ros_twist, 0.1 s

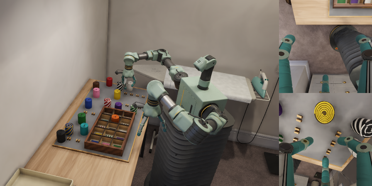R 314 -554 931, 0 1 -100, -61 -79 0, 64, tips 0 -40 147, 34 20 147, -34 20 147. L 422 163 1126, 0 0 -100, 0 -100 0, 142, tips 0 82 147, 71 -41 147, -71 -41 147. Base. Camera 900 1118 2014, -32 -78 -54, -94 32 10

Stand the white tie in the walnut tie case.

right_twist: {linear: {x: -0.109, y: -0.198, z: -0.002}, angular: {x: -0.04, y: 0.00, z: -0.07}}
right_gripper: {position: 0.064}
right_thumb: {thumb_x: 0.000, thumb_y: 0.000, thumb_z: 0.000}
right_index: {index_x: 0.000, index_y: 0.000, index_z: 0.000}
right_middle: {middle_x: 0.000, middle_y: 0.000, middle_z: 0.000}
left_twist: {linear: {x: 0.000, y: 0.000, z: 0.000}, angular: {x: 0.00, y: 0.00, z: 0.00}}
left_gripper: {position: 0.142}
left_thumb: {thumb_x: 0.000, thumb_y: 0.000, thumb_z: 0.000}
left_index: {index_x: 0.000, index_y: 0.000, index_z: 0.000}
left_middle: {middle_x: 0.000, middle_y: 0.000, middle_z: 0.000}
cmd_vel: {linear: {x: 0.000, y: 0.000}, angular: {z: 0.00}}
